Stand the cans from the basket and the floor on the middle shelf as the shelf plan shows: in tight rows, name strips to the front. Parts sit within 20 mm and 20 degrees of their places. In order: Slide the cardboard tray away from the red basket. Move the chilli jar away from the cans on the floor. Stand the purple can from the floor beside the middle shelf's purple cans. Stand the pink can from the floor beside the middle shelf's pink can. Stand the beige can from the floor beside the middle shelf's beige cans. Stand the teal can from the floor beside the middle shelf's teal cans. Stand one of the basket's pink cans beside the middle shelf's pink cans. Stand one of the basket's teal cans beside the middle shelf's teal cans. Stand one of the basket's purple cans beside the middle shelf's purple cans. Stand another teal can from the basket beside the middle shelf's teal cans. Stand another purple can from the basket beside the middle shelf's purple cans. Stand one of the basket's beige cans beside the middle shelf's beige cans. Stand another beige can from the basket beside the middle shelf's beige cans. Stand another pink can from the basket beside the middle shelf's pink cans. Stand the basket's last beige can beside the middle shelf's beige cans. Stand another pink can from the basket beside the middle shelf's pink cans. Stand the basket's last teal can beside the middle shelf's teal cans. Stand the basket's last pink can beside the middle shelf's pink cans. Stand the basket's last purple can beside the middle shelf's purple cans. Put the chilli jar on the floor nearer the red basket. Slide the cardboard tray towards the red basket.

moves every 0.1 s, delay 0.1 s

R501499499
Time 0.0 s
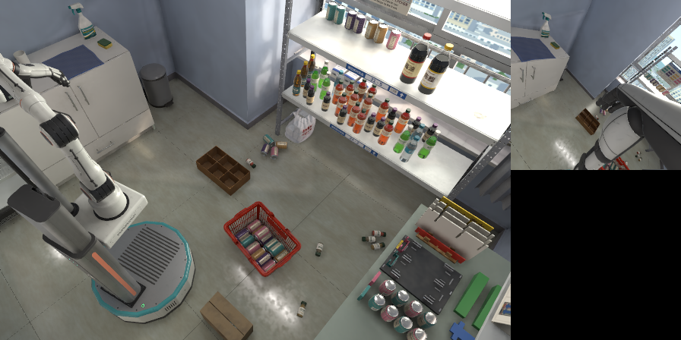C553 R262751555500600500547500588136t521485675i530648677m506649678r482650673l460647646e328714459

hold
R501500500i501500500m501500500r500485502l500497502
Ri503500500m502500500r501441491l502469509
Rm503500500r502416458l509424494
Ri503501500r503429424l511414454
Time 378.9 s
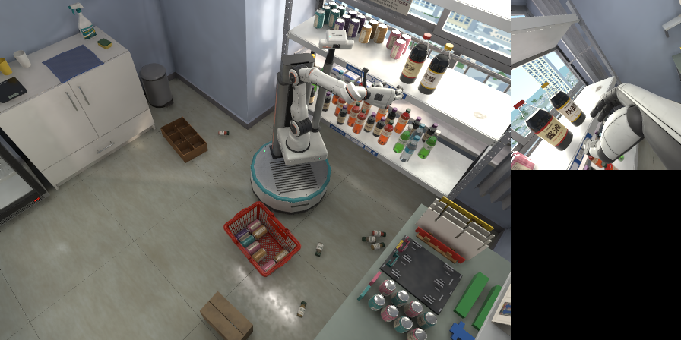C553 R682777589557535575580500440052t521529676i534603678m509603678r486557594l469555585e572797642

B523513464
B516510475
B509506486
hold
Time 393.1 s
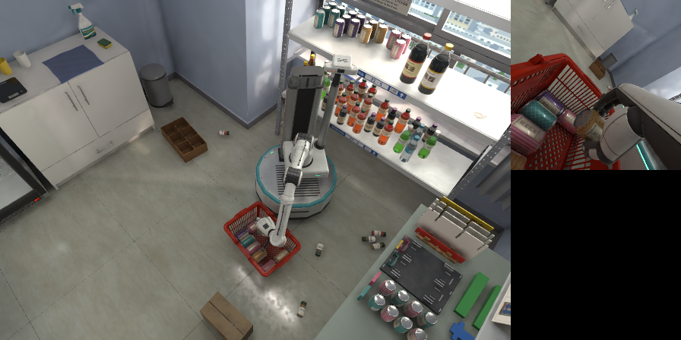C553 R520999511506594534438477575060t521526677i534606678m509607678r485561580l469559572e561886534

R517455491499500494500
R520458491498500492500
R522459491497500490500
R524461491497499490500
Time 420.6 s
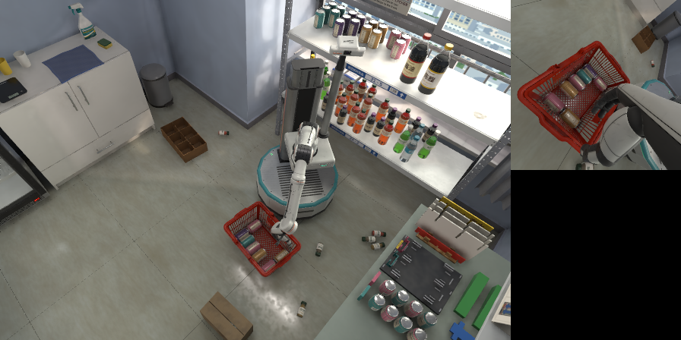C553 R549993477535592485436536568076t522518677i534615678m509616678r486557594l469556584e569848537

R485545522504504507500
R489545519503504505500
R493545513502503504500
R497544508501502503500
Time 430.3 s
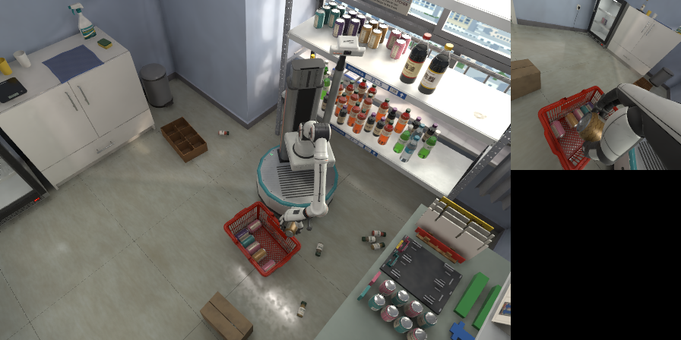C553 R561948475497598483407503536060t521525676i534605678m509606678r486560580l469559573e593817557

R527451496495491508500
R527452497495491507500
R527452499495491507500
R527451500494491508500
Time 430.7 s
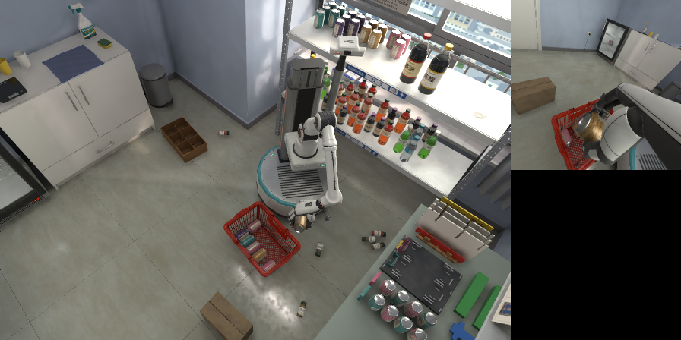C553 R573927474488596474403494522060t521525676i534605678m509606678r486560580l469559573e599808570

R528451501493491508500
R528452502493491507500
R527453504493492506500
R527453506492492506500
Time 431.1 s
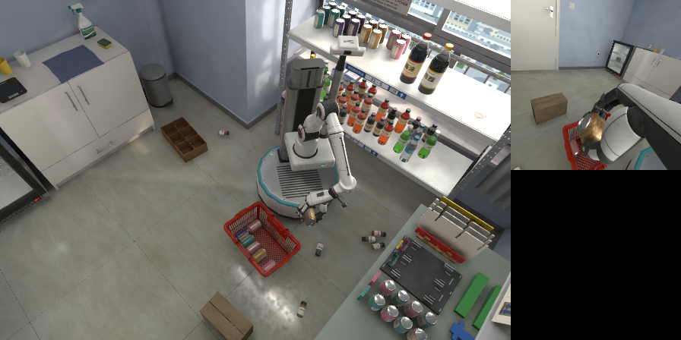C553 R585905474481590462402484510060t521525677i534605678m509606678r486560580l469559573e601801584

R526453508491492506500
R526453509491492506500
R526453511491492505500
R524454512490492504500
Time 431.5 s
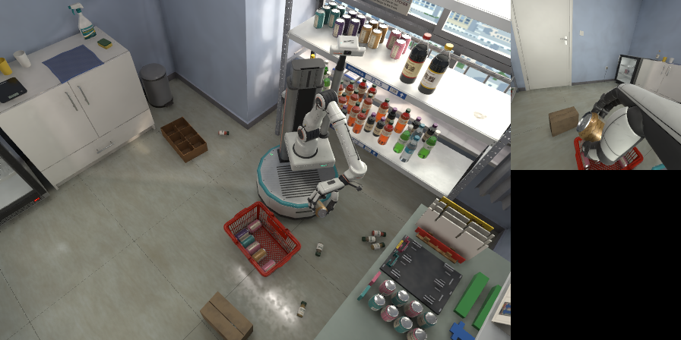C553 R597884477479582447403476501060t521525677i534605678m509606678r486560580l469559573e600797598

R524453514489492504500
R523454517489493504500
R521455518489493503500
R520455520488492502500
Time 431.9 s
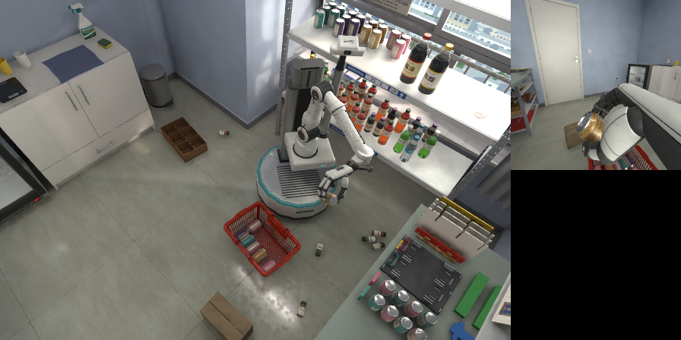C553 R607863483481570432405469494060t521525677i534605678m509606678r486560580l469559573e594795611

R518456522488492502500
R517457523488493501500
R514459524488494500500
R511461525488493500500
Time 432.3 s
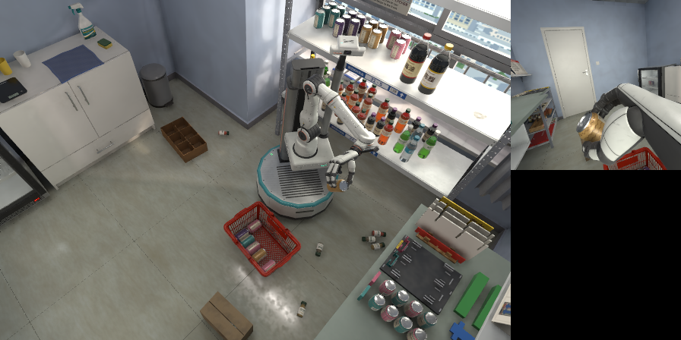C553 R615844493488556418407466490060t521525677i534605678m509606678r486560580l469559573e584795623

R508464525488493500500
R506468523489494499500
R504476519492496499500
R501485512495497499500
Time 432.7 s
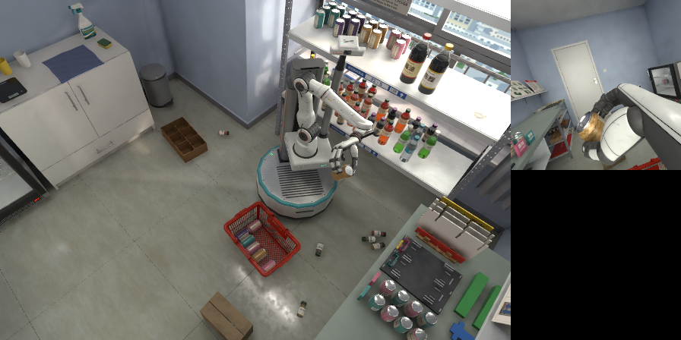C553 R619829503496542410407465487060t521525677i534605678m509606678r486560580l469559573e572797631

R500492506
R499497501499500500500
hold
hold
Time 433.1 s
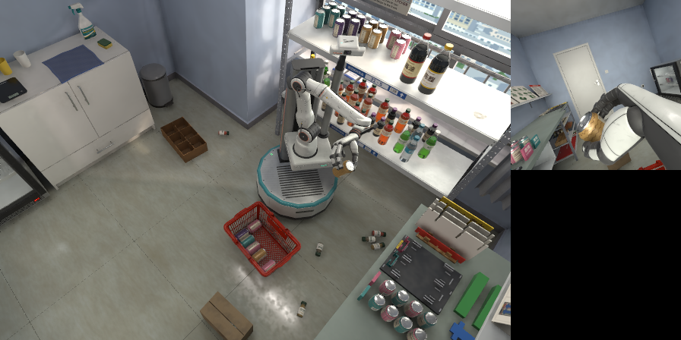C553 R619828504497540408407465487060t521525677i534605678m509606678r486560580l469559573e571798632

hold
B498499504
B493498511
B488496519
B484494527
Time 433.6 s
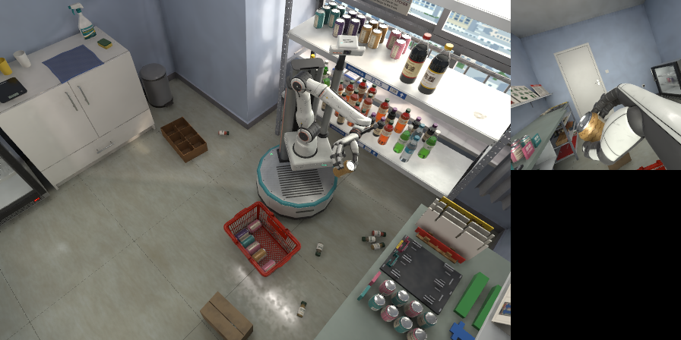C553 R621828506499540408408465485060t521525676i534605678m509606678r486560580l469559573e569798634

B480493535
B476491542
B472489549
B469488555
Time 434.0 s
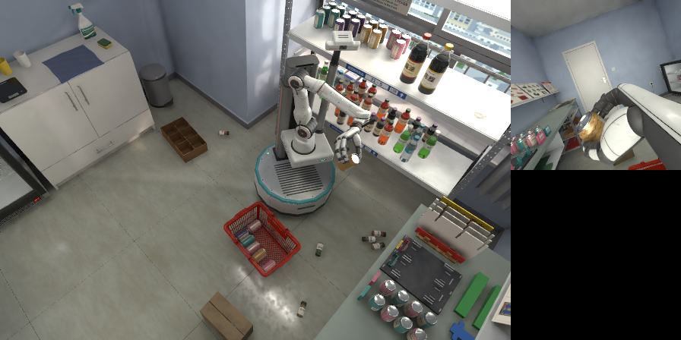C553 R630828520510540409410465475060t520525676i534605678m509606678r486560580l469559573e564798641

B466487562
B463485566
B460484570
B458483575
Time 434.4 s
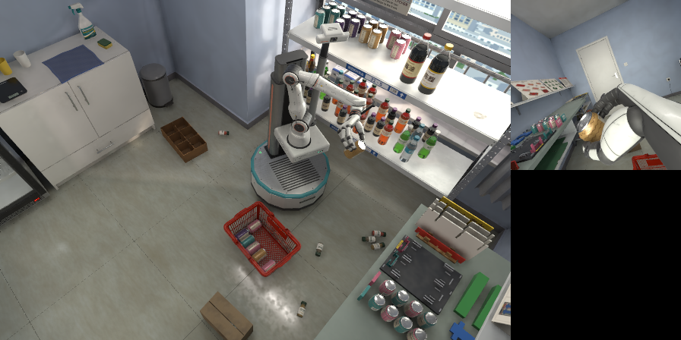C553 R643828544527540412416465458060t520525676i534605678m509606678r486560580l469559573e554798651

B457482578
R499499500t504532493i499484497m499483495r500501499 B456482579
B455482581
R499499500500499500500 B454481582
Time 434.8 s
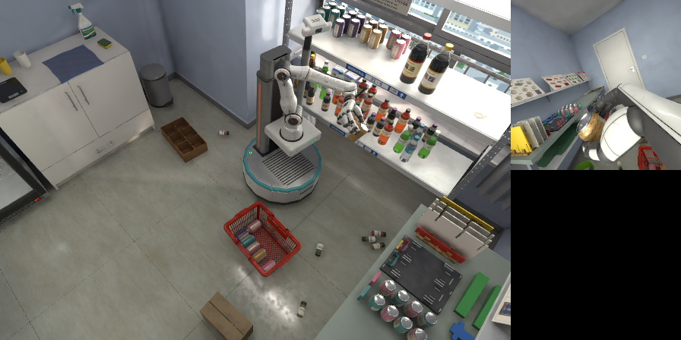C553 R650828578547540421429465439060t521525677i534605678m509606678r486560579l469559573e539798659

B454481582
B455481580
B455482579
B457483576
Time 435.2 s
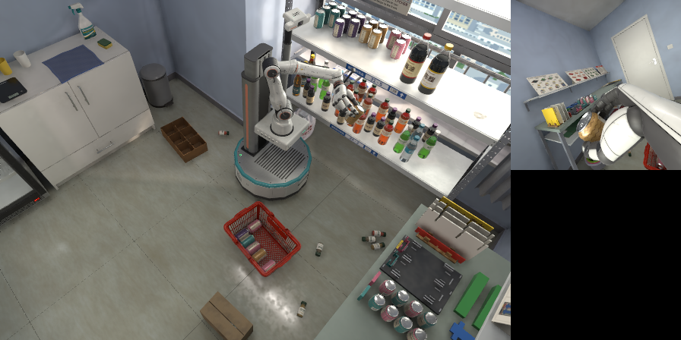C553 R650828613565540436446465423059t521525677i534605678m509606678r486561579l469559572e521798664

B459483573
B462484568
B465486563
B467488559
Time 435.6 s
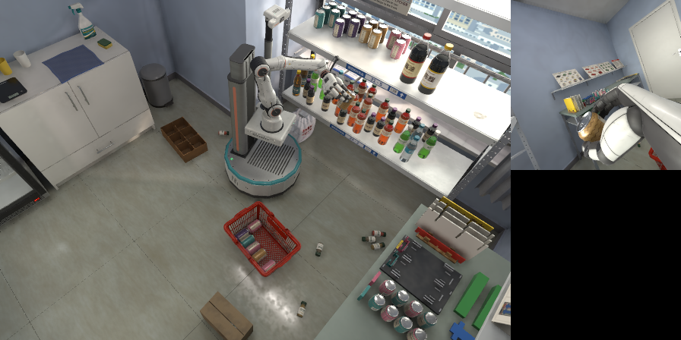C553 R642828642578540451464465414059t521525677i534605678m509606678r486561579l469559572e506798665

B470489553
B474490545
R500499499 B479492538
B483494531
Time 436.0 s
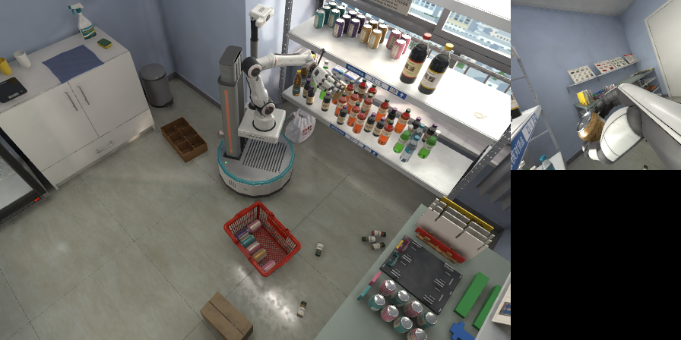C553 R633828662584540464478465409059t521525677i534605678m509606678r486561579l469559572e496798664

B487495523
B491497515
hold
hold
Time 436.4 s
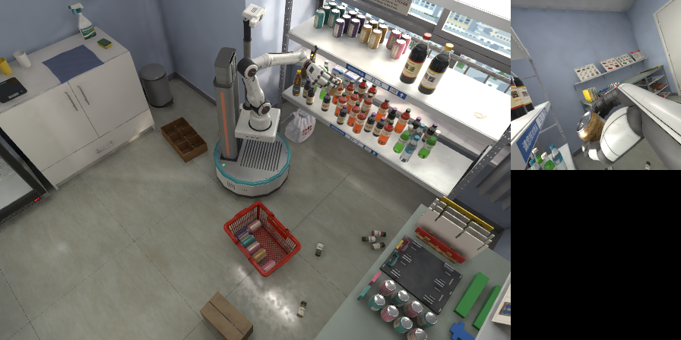C553 R629827670587540469484465408059t521525677i534605678m509606678r486561579l469559572e492798663

hold
hold
hold
R500495503501499499500
R500491506501498498500
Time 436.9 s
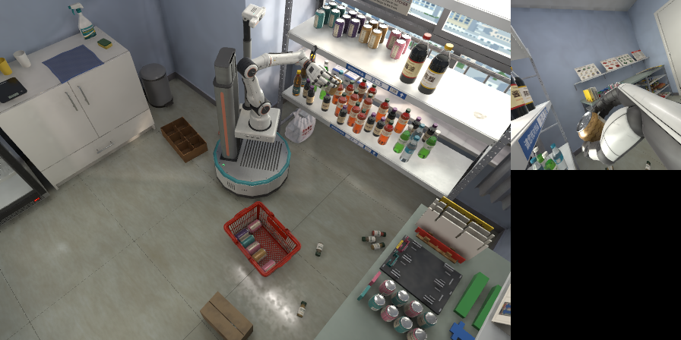C553 R629827670587540470484465408059t521525677i534605678m509606678r486561579l469559572e492798663

R499486510502497498500
R498482513502496497500
R497480515503496496500
R497479515503496496500
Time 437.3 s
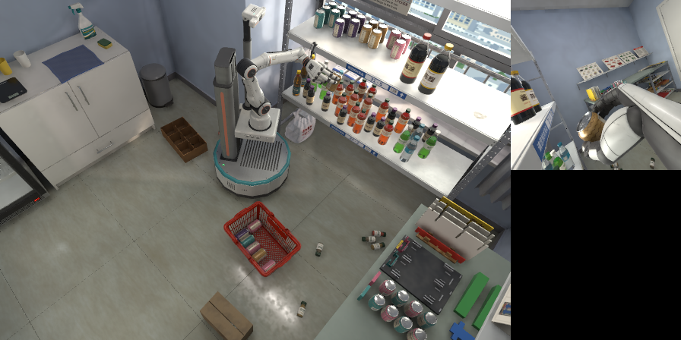C553 R629821675590537475487468406059t521525677i534605678m509606678r486561579l469559572e492799660

R497478515503495496500
R495478514503495495500
R494478514503495495500
R494477514504495495500
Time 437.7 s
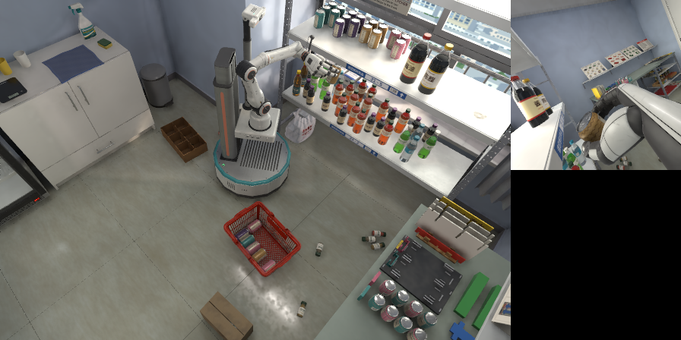C553 R627812682593532483491473404059t521525677i534605678m509606678r486561579l469559572e491800657

R493477513504495496500
R492477512504495496500
R491477512504495496500
R491477511504495496500
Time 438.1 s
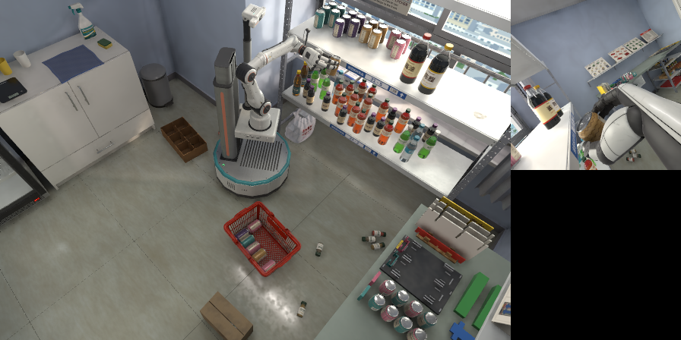C553 R624802689596527491496480402060t521525677i534605678m509606678r486561579l469559572e490801653

R491478510504495496500
R491478510504495496500
R491479509504495496500
R491479508504495496500
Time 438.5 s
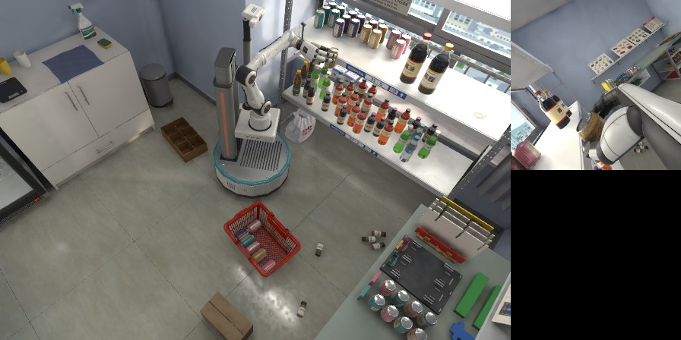C553 R621792694598522499502486401059t521525677i534605678m509606678r486561579l469559572e490802649

R491480507504495496500
R492482507503495497500
R493483507503496497500
R493483506504496497500
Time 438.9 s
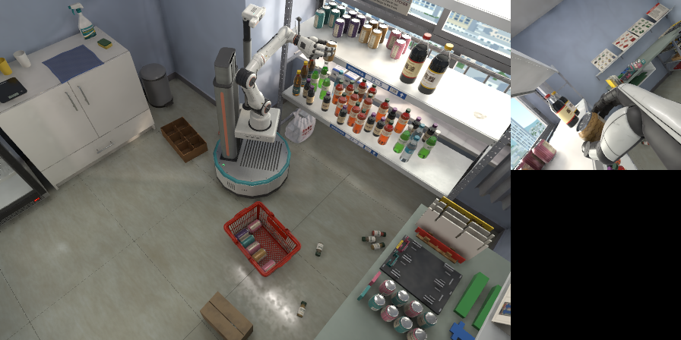C553 R617784698598516507509491401059t521525677i534605678m509606678r486561579l469559572e491804645

R494484506504496497500
R495485506503496497500
R496487507503497498500
R497488506503497498500
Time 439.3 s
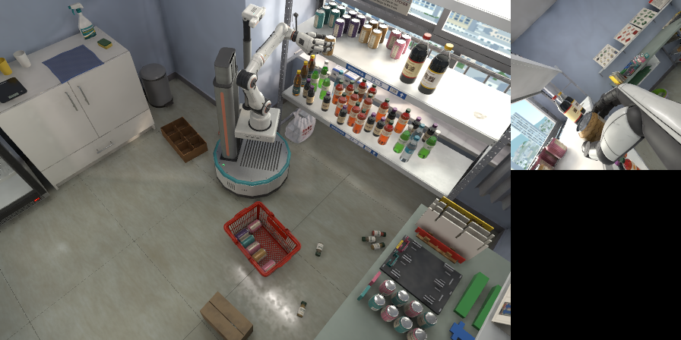C553 R614777702598512513514496401059t521525677i534605678m509606678r486561579l469559572e492804644

R499490506502497498500
R500491507
R502493508501499499500t502532493i498484497
R505495509502499499500
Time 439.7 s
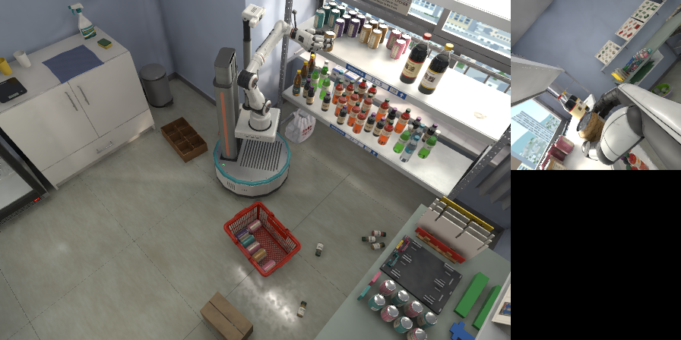C553 R614773705598510516516498401059t521525677i534605678m509606678r486561579l469559572e494803644

R512498513501499499500
R519500519
R525502524
R528503528
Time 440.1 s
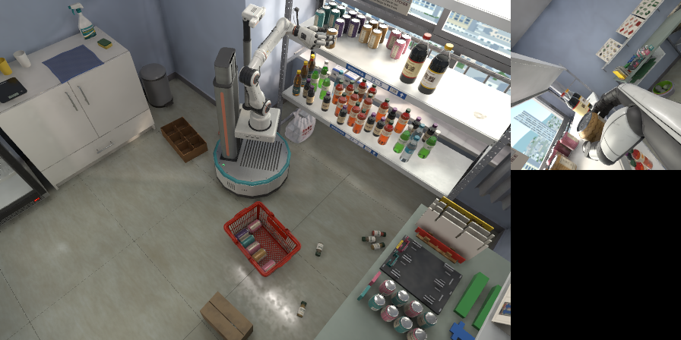C553 R621772712598509517517499402059t520525676i533605678m509606678r486561579l469559572e498799653

R529506529
R528508528
R528510528
R526511526
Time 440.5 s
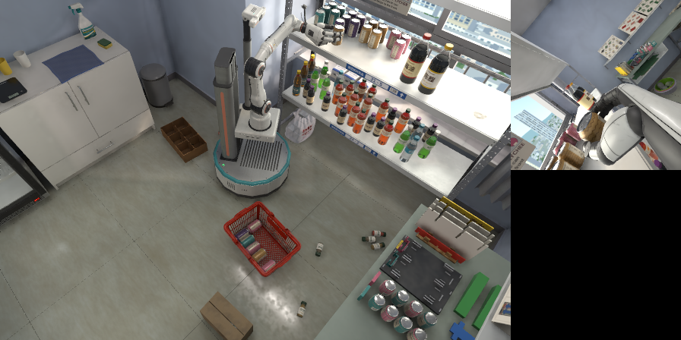C553 R634775725598509517517499401059t520525676i533605678m509606678r486561579l469559572e507795667

R519509520
R513505513
R505501505
R501500500
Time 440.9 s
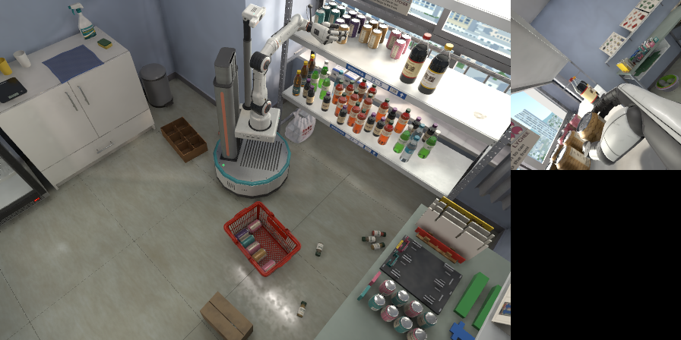C553 R642779734598509517517499401059t520525676i533605678m509606678r486561579l469559572e512794674

hold
hold
R499498499
hold
R499498499t504532494
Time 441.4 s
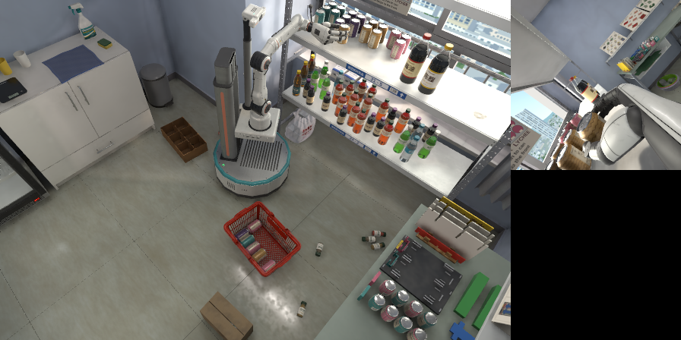C553 R642779734598509517517499402060t520525677i533605678m509606678r486561579l469559572e511794674

R499498499
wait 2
R508501500500501500500
R518503502500502500500
R527506504501503500500
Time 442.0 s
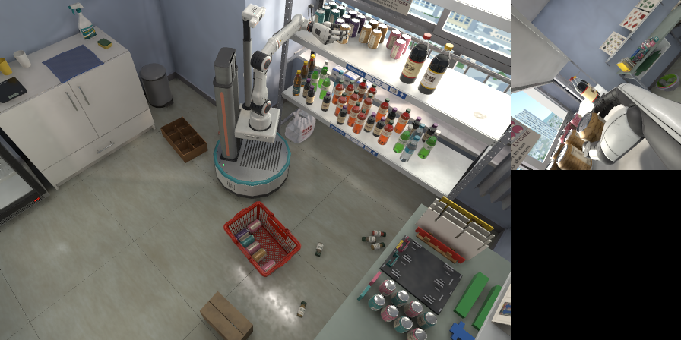C553 R646780734598509516516499401060t520525677i533605678m509606678r486561579l469559572e514794677

R531506505501504500500
R532507505500504500500
R531507505500504499500
R528506504501504499500
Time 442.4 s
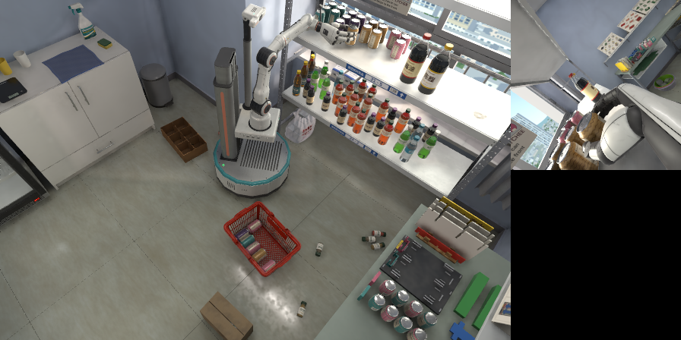C553 R660783737599509510510500401060t520525677i533605678m509606678r486561579l469559572e524796688

R525506504
R518505503500502500500
R513505502t505533493
R508505501500501499500
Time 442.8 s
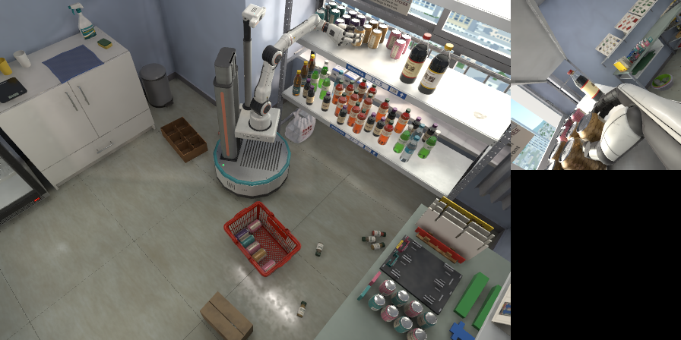C553 R670787738599509506506500400060t520525677i533605678m509606678r486561579l469559572e531798694

R504505500
R502506500
R501505500
R500502499
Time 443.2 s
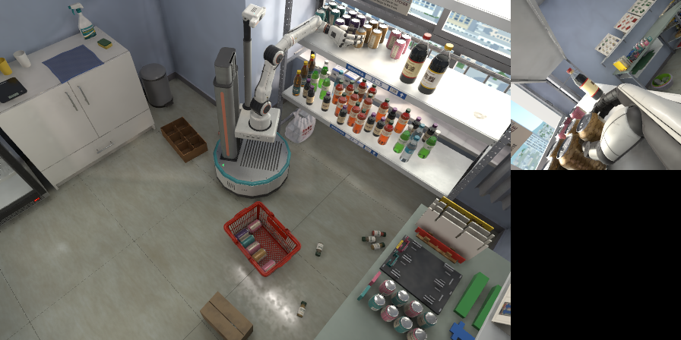C553 R671789739599508506506500400060t521524677i534605678m509605678r486561579l469559572e532798695

hold
R499501499
hold
Rt502525496i499488498m500488497
Rt500508499i500496499m500496499
R499500500t500499500i500501500m500501500
Rt500499500i500501500
Rt500499500i499502500m500502500
Rt500498500i500502500m500502500
R498498499t500495500i500506500m500506500r500499502l500499502
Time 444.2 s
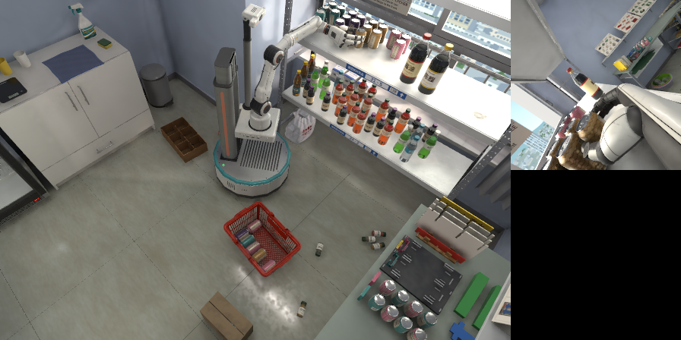C553 R671790739599508506506500400065t522522677i534608678m509608678r486561579l469559572e532798696

R493498498t500495500i500506500m500507500r500496504l500500504
R486498497t500498500m500505500r500497509l500499505
R480498497r500499506l501497508
R475497496r500500504
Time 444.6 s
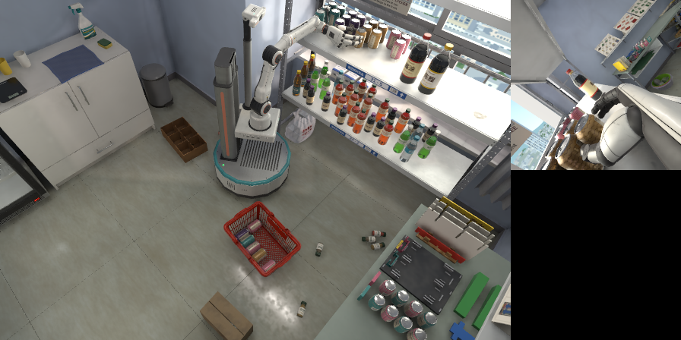C553 R666789738599508506506500400075t522518677i534614678m509615678r486557587l469557578e529797693

R469491493r500500503l501499503
R465485488r500500503l501500503
R463479483r500500503
R465478479r500500503
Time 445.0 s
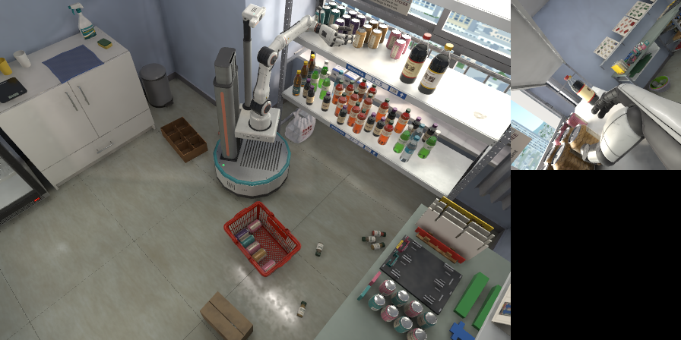C553 R651784734599508506506500400075t522518677i534614678m509615678r486557591l469556583e520795684

R465479474r500500503
R465480469
R466484465
R466488464
